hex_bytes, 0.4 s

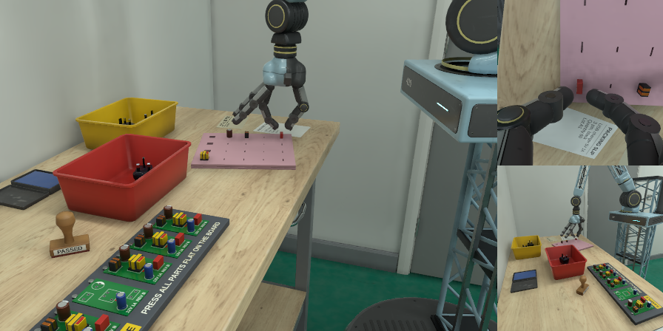R 90 373 1197, -2 100 0, -100 -2 3, 15, tips 0 -20 176, 30 123 159, 0 18 178, -30 125 157. Camera 431, 0 39 92, 100 0 0

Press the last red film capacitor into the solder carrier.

8027FF8DA8007FF7ECE70800800800800800800800800800800800800
